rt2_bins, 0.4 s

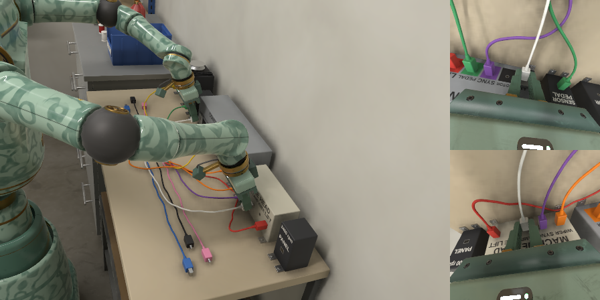R 608 -368 54, 36 0 -93, 0 100 0, 16. L 607 71 54, 32 0 -95, -1 100 0, 16. Base. Camera 212 -1048 705, 36 76 -54, 93 -35 12

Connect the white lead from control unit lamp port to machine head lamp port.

0 135 128 128 127 123 128 255 135 128 128 128 122 128 255 128 128 128
